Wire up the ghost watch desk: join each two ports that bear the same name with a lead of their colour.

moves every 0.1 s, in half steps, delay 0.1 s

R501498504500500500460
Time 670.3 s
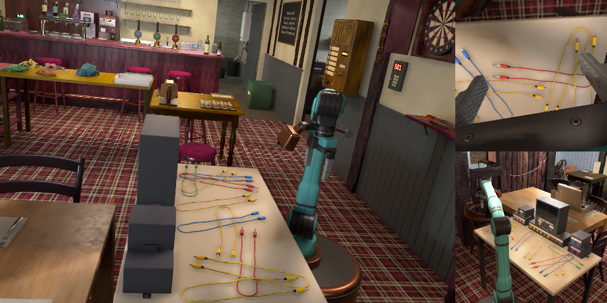C519 R587618551500600500530500405110

R490498510501500504460
R474500520503502512460
R446502536505502523460
R421504554507504533474
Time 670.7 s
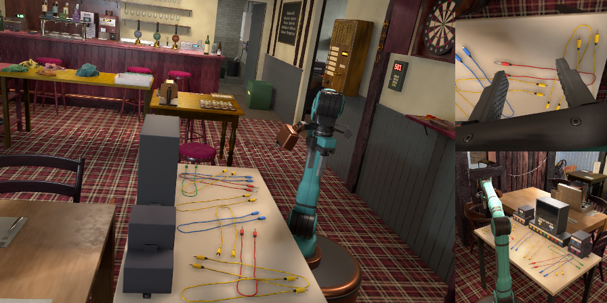C519 R585618553498600501530502405047

R400506566509504543500
R385506576512502548500
R378506581513502552500
R375506584515500552500
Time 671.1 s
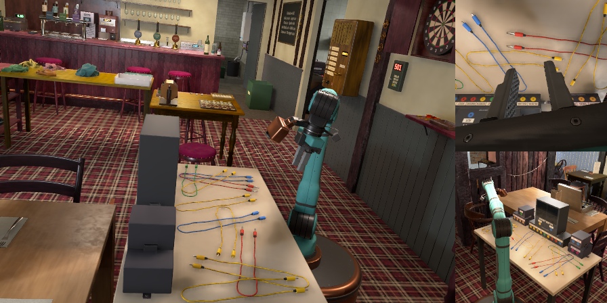C519 R571620562477597506527512404031

R376506582515498552500
R380506581515496550500
R394506570514496544500
R414504557510496537500
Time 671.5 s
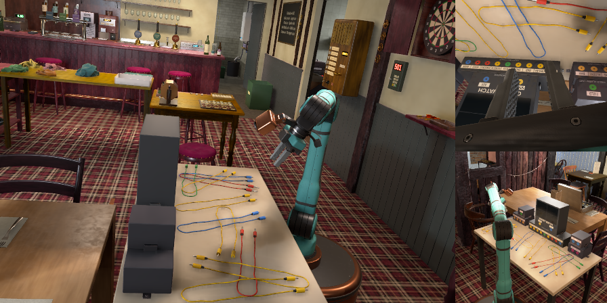C519 R552621573453588512523525406031

R441502541508498527500
hold
R486498513
hold
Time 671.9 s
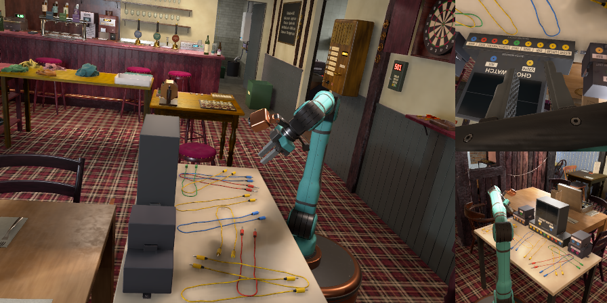C519 R543622579442580515520532407031

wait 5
R503496505
R503494505
hold
hold
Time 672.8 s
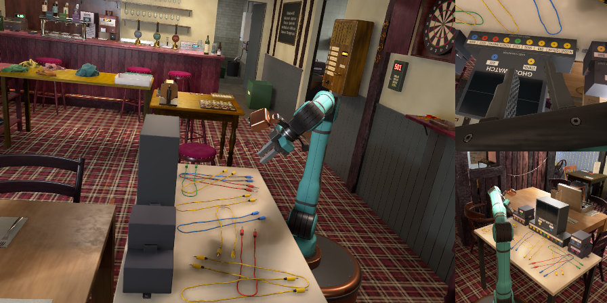C519 R543622580441579516520533408031

hold
R500500500
R494510489498502500500
R484524473496504501500
R471546451492508500500
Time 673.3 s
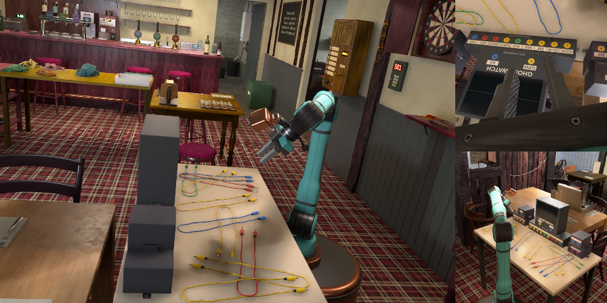C519 R543622580441579515520533407031

R459564431490512500500
R451578414488514501500
R445584405486516503500
R444588402484516503500
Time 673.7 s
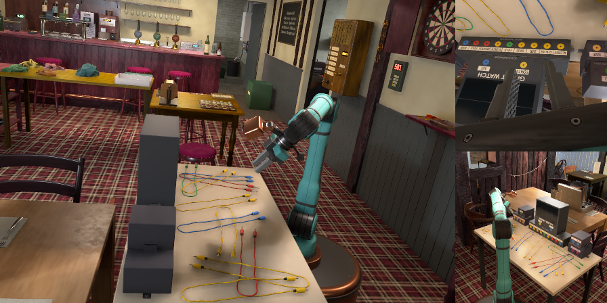C519 R537630571442580515515528405031

R444590402484518503500
R442590402484518503500
R442590402484518503500
R442590402484518503500
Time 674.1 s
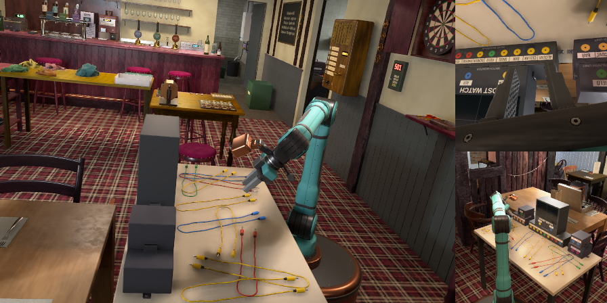C519 R529644556442580514506521402031

R442590402484516503500
R442590402485516505500
R442590402485516505500
R444590402485518505500
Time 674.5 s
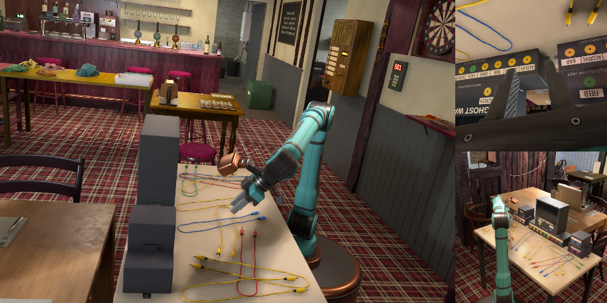C519 R520658541442580514496514401031

R444590402485518505500
R445588403485518507500
R447584407487516507500
R455570422489514506500
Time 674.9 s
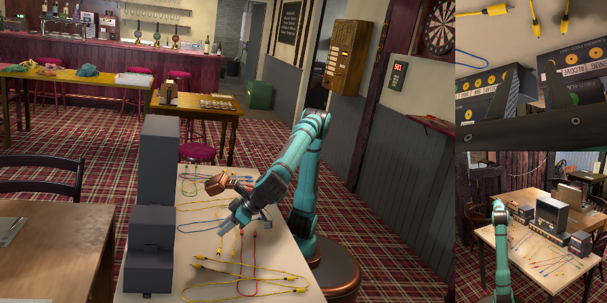C519 R512670527441580513488507401031

R464554438491510504500
R478532462
hold
R497504495498502500500
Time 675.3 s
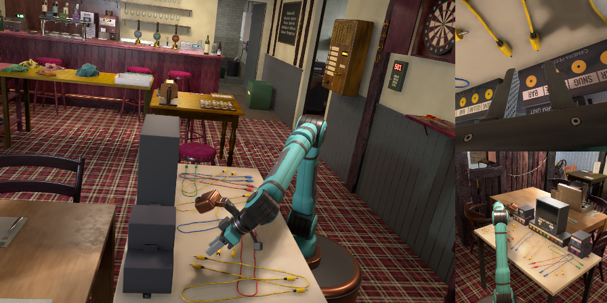C519 R505681515440579513480501402031

hold
hold
hold
R497504503501500506500
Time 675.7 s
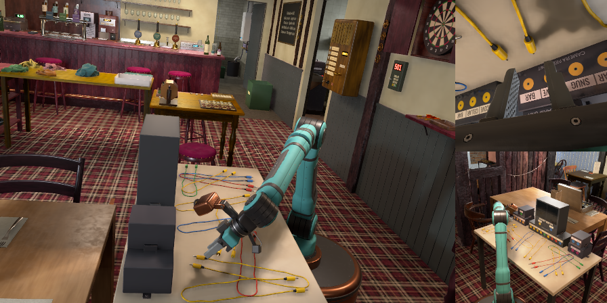C519 R504682514440579513479500402031

R491512504501498514500
R481526506503498524500
R475538507505496532500
R471546508508496535500
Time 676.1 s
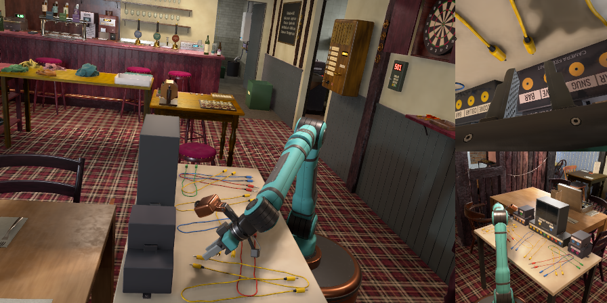C519 R502685514435574514480500402031

R473552508508496535500
R479550507506498529500
R487544505503498522500
R495530503501500514500
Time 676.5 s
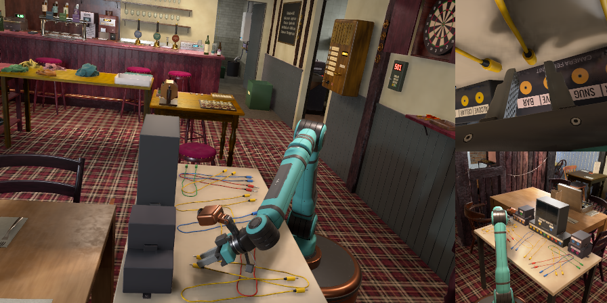C519 R498693515423562515481500402031

hold
R500504502501500504500
hold
hold
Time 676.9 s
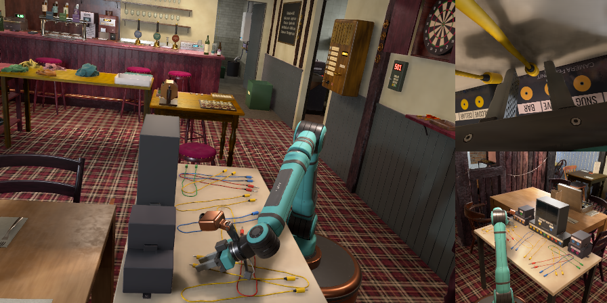C519 R498696515420558515481500402031

hold
hold
hold
hold
